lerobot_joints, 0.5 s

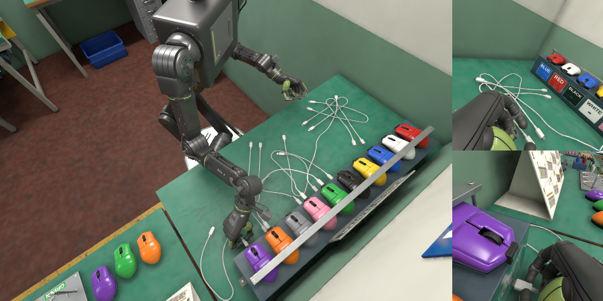R joints 8 16 22 97 -27 -90 102, 407 -550 32, 42 -20 -88, -49 -87 -4, 2, tips 19 34 106, 19 58 109, 7 45 63, -10 43 56, -22 42 51. L joints -18 16 -24 128 -15 -40 95, 401 72 96, 50 -72 -47, -82 -57 0, 10, tips 17 -29 106, 17 -65 108, 6 -43 74, -10 -40 66, -21 -39 59. Torso joints 458. Base. Camera 427 -638 855, -24 42 -87, 91 41 -5
{"right_j1.pos": 8.4, "right_j2.pos": 15.6, "right_j3.pos": 21.9, "right_j4.pos": 96.9, "right_j5.pos": -26.9, "right_j6.pos": -89.8, "right_j7.pos": 102.0, "right_grip.pos": 2, "right_thumb_x.pos": 18.6, "right_thumb_y.pos": 34.1, "right_thumb_z.pos": 105.9, "right_index_x.pos": 19.0, "right_index_y.pos": 57.6, "right_index_z.pos": 108.5, "right_middle_x.pos": 6.7, "right_middle_y.pos": 44.9, "right_middle_z.pos": 63.4, "right_ring_x.pos": -10.4, "right_ring_y.pos": 42.5, "right_ring_z.pos": 56.3, "right_little_x.pos": -21.8, "right_little_y.pos": 41.9, "right_little_z.pos": 51.2, "left_j1.pos": -18.2, "left_j2.pos": 16.2, "left_j3.pos": -23.8, "left_j4.pos": 128.2, "left_j5.pos": -14.8, "left_j6.pos": -39.8, "left_j7.pos": 94.9, "left_grip.pos": 10, "left_thumb_x.pos": 17.5, "left_thumb_y.pos": -29.4, "left_thumb_z.pos": 106.4, "left_index_x.pos": 17.4, "left_index_y.pos": -64.9, "left_index_z.pos": 108.0, "left_middle_x.pos": 6.3, "left_middle_y.pos": -43.4, "left_middle_z.pos": 74.0, "left_ring_x.pos": -9.8, "left_ring_y.pos": -40.2, "left_ring_z.pos": 66.2, "left_little_x.pos": -21.4, "left_little_y.pos": -39.0, "left_little_z.pos": 59.4, "t1.pos": 458.5, "forward.pos": 0.0, "left.pos": 0.0, "turn_left.pos": 0.0}

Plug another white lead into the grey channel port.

{"right_j1.pos": 14.4, "right_j2.pos": 15.0, "right_j3.pos": 20.8, "right_j4.pos": 90.3, "right_j5.pos": -32.1, "right_j6.pos": -92.7, "right_j7.pos": 106.8, "right_grip.pos": 1, "right_thumb_x.pos": 22.6, "right_thumb_y.pos": 62.4, "right_thumb_z.pos": 86.3, "right_index_x.pos": 25.4, "right_index_y.pos": 30.1, "right_index_z.pos": 84.5, "right_middle_x.pos": 6.7, "right_middle_y.pos": 44.4, "right_middle_z.pos": 63.2, "right_ring_x.pos": -10.3, "right_ring_y.pos": 43.5, "right_ring_z.pos": 55.6, "right_little_x.pos": -21.4, "right_little_y.pos": 41.1, "right_little_z.pos": 51.3, "left_j1.pos": -18.0, "left_j2.pos": 16.2, "left_j3.pos": -23.9, "left_j4.pos": 128.1, "left_j5.pos": -14.8, "left_j6.pos": -39.9, "left_j7.pos": 94.9, "left_grip.pos": 10, "left_thumb_x.pos": 17.4, "left_thumb_y.pos": -28.6, "left_thumb_z.pos": 106.5, "left_index_x.pos": 17.5, "left_index_y.pos": -65.2, "left_index_z.pos": 107.8, "left_middle_x.pos": 6.3, "left_middle_y.pos": -43.6, "left_middle_z.pos": 74.0, "left_ring_x.pos": -9.8, "left_ring_y.pos": -40.2, "left_ring_z.pos": 65.9, "left_little_x.pos": -20.8, "left_little_y.pos": -39.3, "left_little_z.pos": 58.8, "t1.pos": 458.5, "forward.pos": 0.1, "left.pos": -0.1, "turn_left.pos": 0.0}
